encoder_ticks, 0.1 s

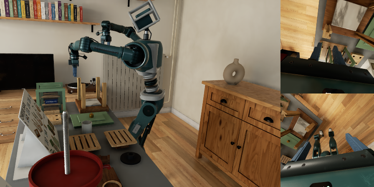R joints 123 36 -95 103 -61 98 -112, 397 -126 421, 0 0 -100, 0 -100 0, 110. L joints 102 26 -106 78 102 -81 -93, 542 131 244, 1 0 -100, -60 80 -1, 36. Torso joints 441. Base. Camera -329 1637 593, 22 -94 -27, -97 -24 6
3445,2456,971,3223,1357,3164,778,110,3209,2339,839,2934,3213,1124,990,36,441,0,0,2048

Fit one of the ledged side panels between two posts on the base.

3446,2456,971,3223,1357,3164,779,110,3190,2357,838,2861,3183,1129,905,36,441,0,0,2048
